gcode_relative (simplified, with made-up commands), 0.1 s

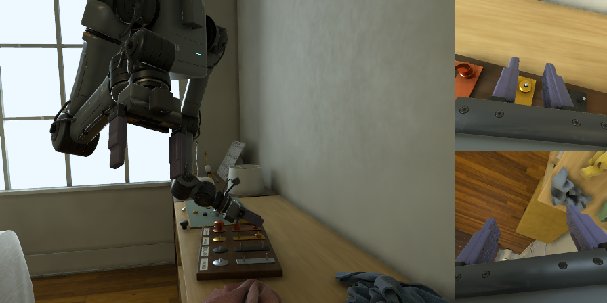R 285 -480 379, 21 -39 -90, 42 86 -27, 94. L 220 208 90, 74 46 -50, 53 -85 1, 34. Base. Camera 621 -929 448, -41 91 -9, 91 41 -3

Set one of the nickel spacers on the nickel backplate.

T2 G91 G1 X0.3 Y0.5 Z12.4
